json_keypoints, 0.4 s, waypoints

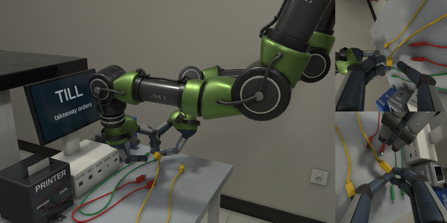R 510 82 56, 48 53 -70, 82 0 57, 0, tips 0 -6 145, 12 10 147, -12 3 145. L 501 152 87, -32 -64 -70, 42 57 -71, 25, tips 0 21 145, 12 -21 147, -12 -21 147. Base. Camera 98 821 461, 43 -84 -31, -89 -46 0
{"right": {"points": [452.0, 19.1, 140.3, 501.7, 82.4, 50.6, 518.2, 82.3, 61.9], "thumb": [0.0, -6.0, 144.9], "index": [11.5, 10.3, 147.1], "middle": [-11.5, 3.1, 144.7]}, "left": {"points": [539.5, 228.4, 171.6, 510.8, 164.5, 71.6, 491.9, 139.1, 103.2], "thumb": [0.0, 21.2, 145.5], "index": [11.5, -20.6, 146.9], "middle": [-11.5, -20.6, 146.9]}, "base": [0.0, 0.0, 0.000]}

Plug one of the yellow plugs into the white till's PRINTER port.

{"right": {"points": [456.3, 14.7, 132.6, 507.5, 87.7, 51.6, 522.9, 88.2, 64.3], "thumb": [0.0, 2.3, 140.8], "index": [11.5, -1.7, 142.1], "middle": [-11.5, 0.3, 143.5]}, "left": {"points": [539.5, 228.2, 172.0, 510.9, 164.5, 71.9, 491.8, 139.0, 103.6], "thumb": [0.0, 21.4, 145.5], "index": [11.5, -20.9, 146.1], "middle": [-11.5, -20.9, 146.1]}, "base": [0.1, 0.0, 0.000]}
